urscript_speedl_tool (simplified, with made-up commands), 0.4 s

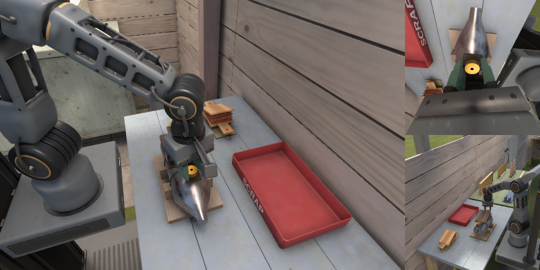R -31 397 352, 1 100 0, -82 0 -57, 33. Camera 564, -1 64 77, 100 1 0

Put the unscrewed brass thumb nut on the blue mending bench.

speedl(in_tool([0.000, 0.000, 0.003, 0.00, -0.01, 2.09]), a=5)
rq_move(164)
